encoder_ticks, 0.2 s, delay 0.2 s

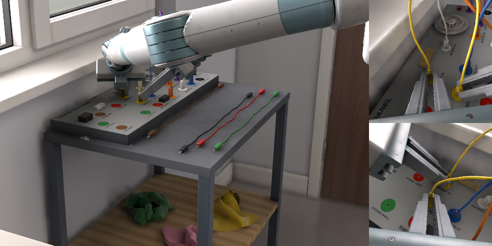R joints 75 19 -101 99 23 -58 80, 722 49 834, 69 30 -66, 40 -92 0, 11. L joints 75 30 -95 74 105 -28 -32, 792 53 835, 37 -66 -66, -87 -49 0, 11. Torso joints 698. Base. Camera -82 1503 1394, 39 -84 -36, -90 -43 1
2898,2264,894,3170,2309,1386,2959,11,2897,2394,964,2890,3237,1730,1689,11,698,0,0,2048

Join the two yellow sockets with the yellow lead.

2898,2265,894,3170,2304,1385,2960,26,2896,2393,966,2887,3240,1728,1686,26,698,0,0,2048
